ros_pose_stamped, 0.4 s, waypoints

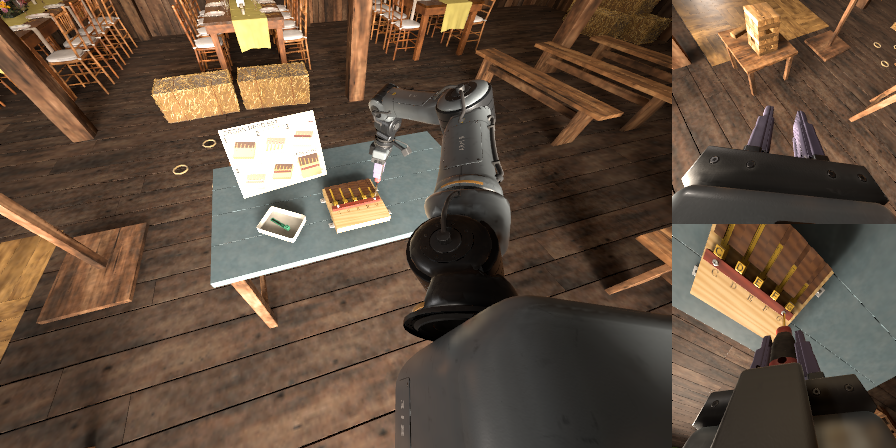R 122 -823 194, 0 1 -100, -28 -96 -1, 31. L 392 704 267, 75 -24 -61, -30 -95 0, 30. Head -81 53. Camera 172 -74 821, 10 -59 -80, -99 -16 0
right_pose: {position: {x: 0.1218, y: -0.8228, z: 0.1938}, orientation: {x: -0.990, y: 0.139, z: -0.001, w: 0.004}}
right_gripper: {position: 0.0315}
left_pose: {position: {x: 0.3916, y: 0.7044, z: 0.2666}, orientation: {x: 0.888, y: -0.135, z: 0.434, w: 0.067}}
left_gripper: {position: 0.0298}
head: {pan: -1.411, tilt: 0.925}

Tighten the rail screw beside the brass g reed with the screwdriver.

right_pose: {position: {x: 0.1199, y: -0.8237, z: 0.1888}, orientation: {x: -0.899, y: 0.439, z: 0.000, w: 0.000}}
right_gripper: {position: 0.0004}
left_pose: {position: {x: 0.3914, y: 0.7054, z: 0.2673}, orientation: {x: 0.888, y: -0.136, z: 0.434, w: 0.067}}
